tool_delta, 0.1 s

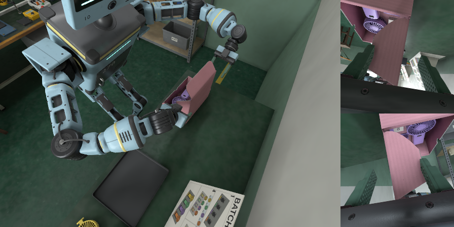R 67 641 396, 43 65 63, -83 0 56, 72. L 256 642 640, -48 65 -59, 78 0 -63, 73. Base. Camera 1596, 2 86 51, 100 -2 0

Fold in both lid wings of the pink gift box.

R492507510507500506501 L492493510493499494499 B500500500
